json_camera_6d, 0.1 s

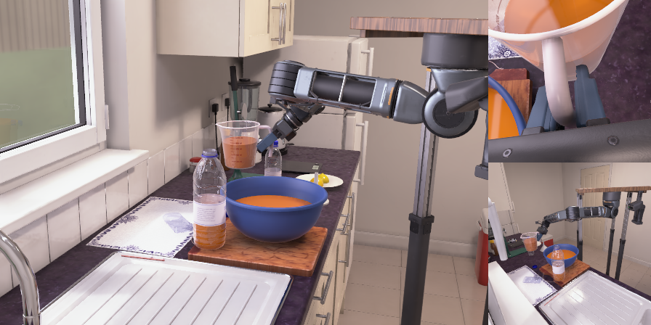R 60 -55 1877, -72 63 29, 16 -25 95, 16. Camera 1565, 2 -97 -25
{"arm": {"position": [0.060, -0.055, 1.877], "rotation": [-0.674, -0.734, -0.076, 0.163, -0.249, 0.955], "gripper": 0.016}}

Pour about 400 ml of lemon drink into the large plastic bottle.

{"arm": {"position": [0.067, -0.063, 1.835], "rotation": [-0.684, -0.725, -0.082, 0.154, -0.253, 0.955], "gripper": 0.000}}
